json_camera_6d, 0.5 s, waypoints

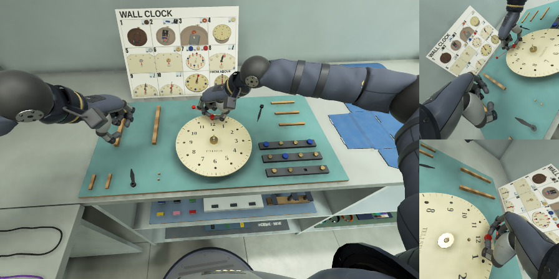R 10 -73 630, 0 60 80, -88 -38 28, 5, tips 18 32 107, 19 59 109, 7 45 63, -10 43 55, -22 42 50. L -220 -19 486, 0 60 80, -36 75 -56, 11, tips 17 -29 107, 18 -65 108, 7 -44 74, -10 -41 66, -21 -39 60. Camera 518, 0 -60 -80
{"right": {"position": [0.010, -0.073, 0.630], "rotation": [-0.477, 0.705, -0.525, -0.879, -0.383, 0.283], "gripper": 0.005, "thumb": [0.018, 0.032, 0.107], "index": [0.019, 0.059, 0.109], "middle": [0.007, 0.045, 0.063], "ring": [-0.010, 0.043, 0.055], "little": [-0.022, 0.042, 0.050]}, "left": {"position": [-0.220, -0.019, 0.486], "rotation": [0.934, 0.287, -0.215, -0.359, 0.748, -0.558], "gripper": 0.011, "thumb": [0.017, -0.029, 0.107], "index": [0.018, -0.065, 0.108], "middle": [0.007, -0.044, 0.074], "ring": [-0.010, -0.041, 0.066], "little": [-0.021, -0.039, 0.060]}}

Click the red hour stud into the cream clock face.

{"right": {"position": [0.009, -0.069, 0.635], "rotation": [-0.477, 0.705, -0.525, -0.879, -0.383, 0.283], "gripper": 0.000, "thumb": [0.019, 0.043, 0.101], "index": [0.021, 0.048, 0.102], "middle": [0.007, 0.045, 0.063], "ring": [-0.010, 0.044, 0.055], "little": [-0.022, 0.042, 0.050]}, "left": {"position": [-0.219, -0.019, 0.487], "rotation": [0.934, 0.285, -0.216, -0.357, 0.750, -0.556], "gripper": 0.011, "thumb": [0.018, -0.029, 0.107], "index": [0.018, -0.064, 0.107], "middle": [0.007, -0.044, 0.074], "ring": [-0.010, -0.040, 0.066], "little": [-0.021, -0.039, 0.060]}}
